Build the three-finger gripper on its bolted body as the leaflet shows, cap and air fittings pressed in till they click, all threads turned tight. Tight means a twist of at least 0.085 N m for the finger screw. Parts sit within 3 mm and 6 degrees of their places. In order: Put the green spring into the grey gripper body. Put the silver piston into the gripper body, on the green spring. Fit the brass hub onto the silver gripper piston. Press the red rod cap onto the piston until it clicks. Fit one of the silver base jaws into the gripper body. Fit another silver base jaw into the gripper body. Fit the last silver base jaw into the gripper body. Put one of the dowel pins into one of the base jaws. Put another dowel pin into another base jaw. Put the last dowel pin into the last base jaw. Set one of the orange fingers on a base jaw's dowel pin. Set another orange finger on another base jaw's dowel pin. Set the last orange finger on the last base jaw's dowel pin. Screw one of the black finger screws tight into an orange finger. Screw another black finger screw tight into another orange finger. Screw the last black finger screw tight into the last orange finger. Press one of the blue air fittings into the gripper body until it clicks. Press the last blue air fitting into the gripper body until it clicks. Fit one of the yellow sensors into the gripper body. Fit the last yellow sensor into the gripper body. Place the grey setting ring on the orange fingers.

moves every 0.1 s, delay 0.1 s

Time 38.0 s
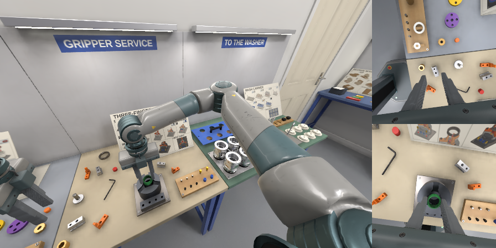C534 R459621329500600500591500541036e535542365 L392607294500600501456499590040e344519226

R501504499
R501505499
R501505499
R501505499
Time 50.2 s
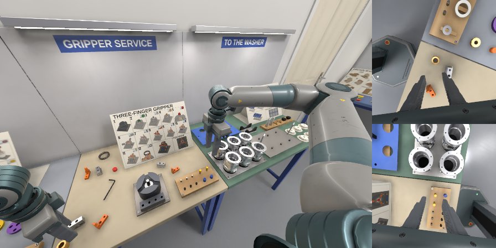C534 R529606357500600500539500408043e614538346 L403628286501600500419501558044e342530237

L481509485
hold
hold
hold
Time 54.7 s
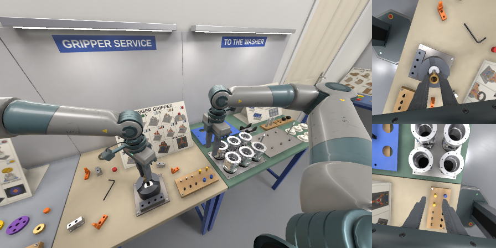C534 R529606356500600500539500408043e613538346 L458617329500600500419500558025e384525295

L499506498
L500506498
L500506498
L500505499
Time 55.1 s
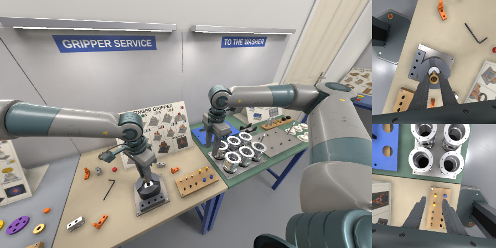C534 R529606356500600500539500408043e613538346 L458619329500600500419500558025e384527295

L499506499e502502502
L499506499
L499506499
L500506499
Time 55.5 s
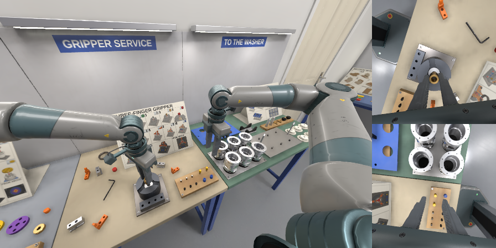C534 R529607356500600500539500408043e613538346 L458622329500600500419500558025e384528296

L500506499
L500506499
L499506498
L499506498
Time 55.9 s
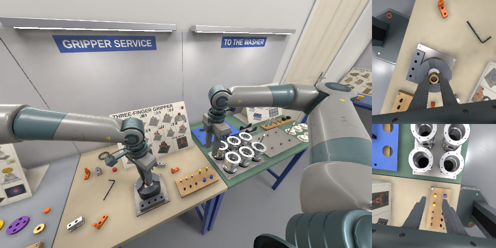C534 R529607356500600500539500408043e613538346 L458624329500600500419500558025e385529296

L500506498
L500504499
L500502499
hold
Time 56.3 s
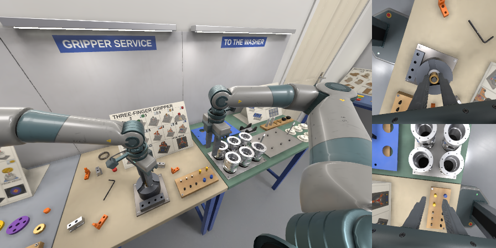C534 R529607356500600500539500408043e613538346 L458626329500600500419500558025e385530297

hold
hold
L499499499500500500515
hold
hold
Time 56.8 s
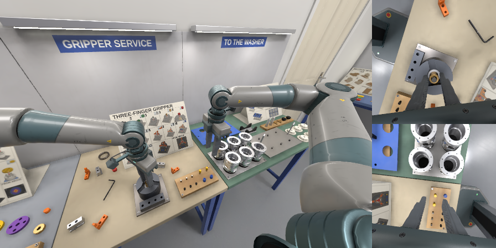C534 R529607356500600500539500408043e613538346 L458627329500600500419500558040e385531297

hold
L498494499
L494484501
L482479507
L465482516
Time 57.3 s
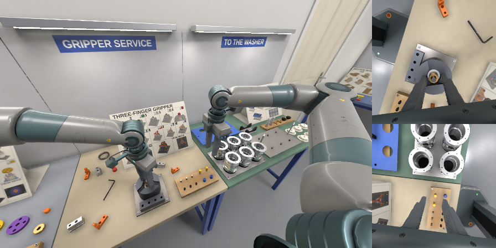C534 R529607356500600500539500408043e613538346 L457625329500600500419500558040e384530296

L450491523
L440499528
L438505529e474511481
L439508529e478512484
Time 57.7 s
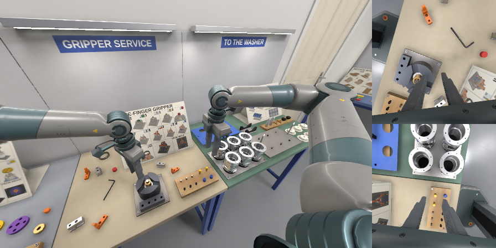C534 R529607356500600500539500408043e613538346 L443621336500600500419500558040e376529290

L439510529e481514486
L440512529e484517489
L441515527e487517491
L444517525
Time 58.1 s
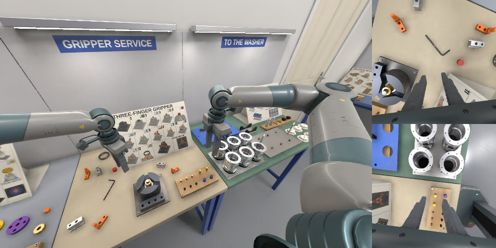C534 R529607356500600500539500408043e613538346 L423624347500600499419501558040e369534285

L453516522
L464514517
L477510510
L488505504
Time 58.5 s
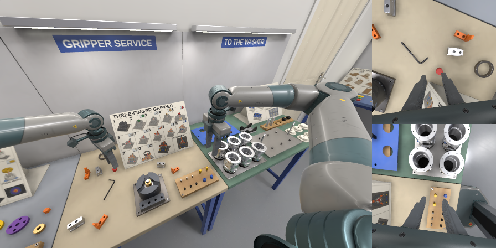C534 R529606356500600500539500408043e614538346 L407630355501600499419501558040e366539283

hold
hold
hold
L501508500
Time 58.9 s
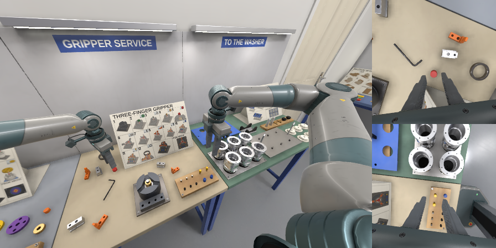C534 R529606356500600500539500408043e614538346 L403631356500600500419500558040e366541283

L502517500
L502525500
L501525499
L500521499
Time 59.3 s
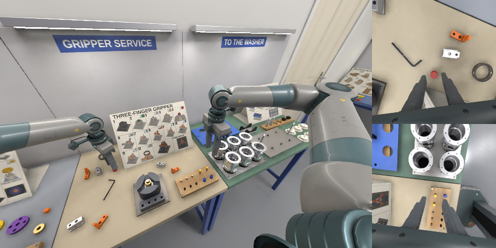C534 R529606356500600500539500408043e614538346 L404636356500600500419500558040e366543284

L500516498
L500509499
hold
hold
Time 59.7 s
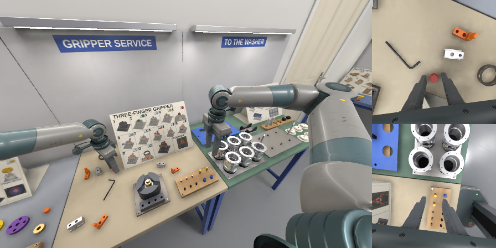C534 R529606356500600500539500408043e614538346 L404642356500600500419500558040e367547285

hold
L500499499501500500460
hold
hold
L499499499
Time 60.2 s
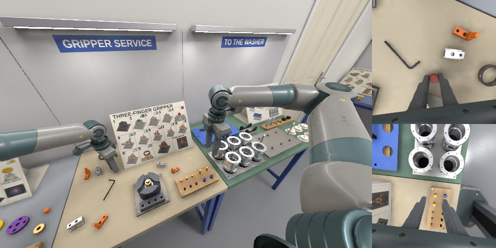C534 R529606356500600500539500408043e614538346 L404643356500600500419500558021e366547285

L500497499
L502488498
L506477495
L518466489
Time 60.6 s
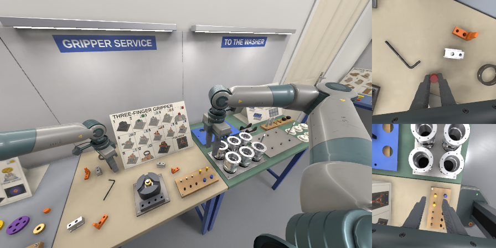C534 R529606356500600500539500408043e614538346 L405641356500600501419500558021e366547284

L530461483e504473500
L542462478499500500500
L548466475
L552473473
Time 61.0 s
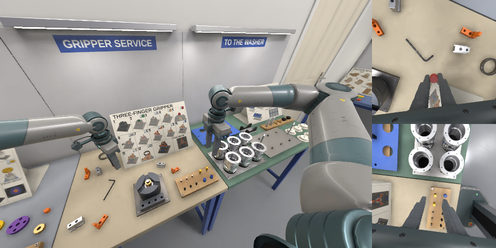C534 R529606356500600500539500408043e614538346 L415629351499600501419499558021e367538284

L553477472
L554480471
L555483470
L556485470e522485515
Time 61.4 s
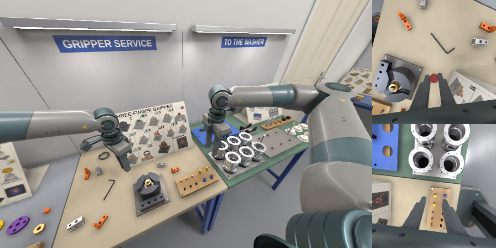C534 R529607356500600500539500408043e614538346 L433621342499600500419499558021e371532286

L556489470e525486517
L552494472e525489517
L545499476
L532505482
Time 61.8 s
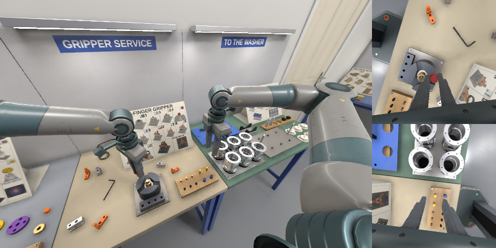C534 R529607356500600500539500408043e613538346 L451618333499600500419499558021e379526292

L520509489
L508508494
L503505497500500499500
L500501498
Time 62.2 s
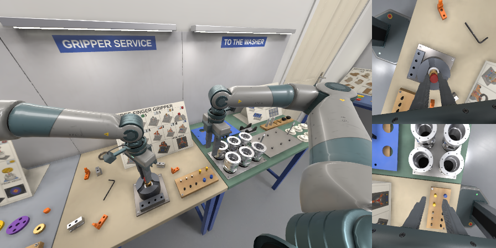C534 R529607356500600500539500408043e613538346 L458621329500600500419500558021e384527296

hold
hold
L500500499
L500502499
L500503499
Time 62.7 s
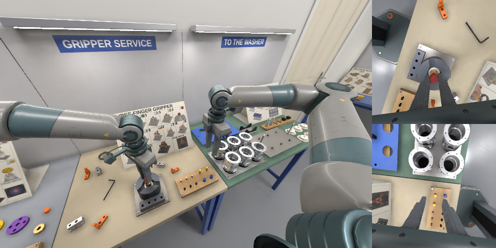C534 R529607356500600500539500408043e613538346 L458621329500600500419500558021e384527296

L500504499
L500505499
L500505499
L500506499
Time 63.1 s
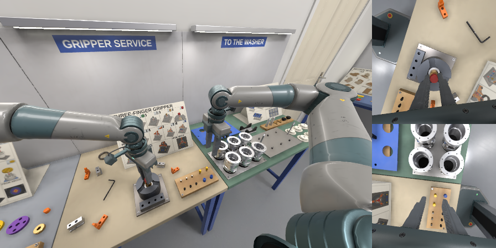C534 R529607356500600500539500408043e613538346 L458622329500600500419500558021e384528296

L500506499
L500506499
L500505499
L500505498
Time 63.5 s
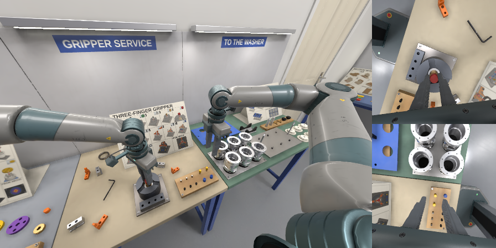C534 R529607356500600500539500408043e613538346 L458624330500600500419500558021e385530297

L500507498
L499508498
hold
L500506499
L500504499
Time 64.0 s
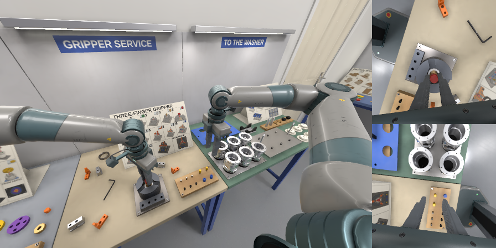C534 R529607357500600500539500408043e613538347 L458625330500600500419500558021e385530297

L500502499
L500500499
L500499499
hold
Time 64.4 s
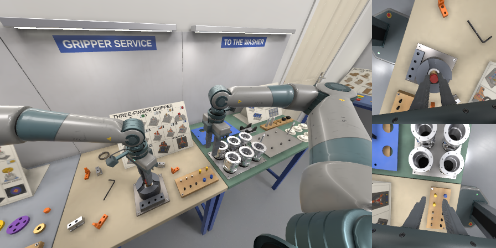C534 R529607357500600500539500408043e613538346 L458625330500600500419500558021e385530297

hold
R500499499500500500491 L500499498501500500513
R497499499 L500497498
R485501500500502500500 L498487498
R469504501500505500500e471494518 L494476496500501500500
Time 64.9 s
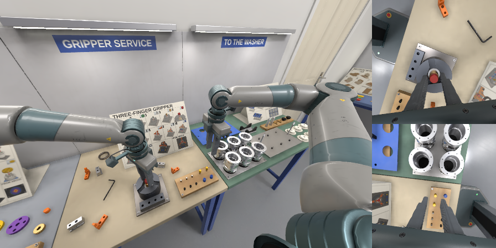C534 R529607357500600500539500408034e613538346 L458625329500600500419500558034e385530297

R452509503501509500500e455492526 L480468489500502500500
R440513505501512500500 L466466481500504500500
R434516505501514500500 L454470474500505500500e460482460
R432518506500516500500 L448475471500507499500e456487454
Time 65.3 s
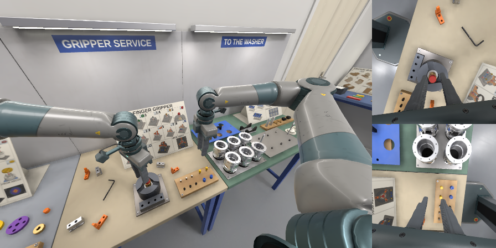C534 R516609358500600500531500405034e600536353 L453616327500600500420499560034e379524291

R433520506500516501500 L446482469499507500500
R435522506501517501500 L445485469499507500500
R436524505501516501500 L444488468499507501500
R437526505501516501500 L444489469500507500500
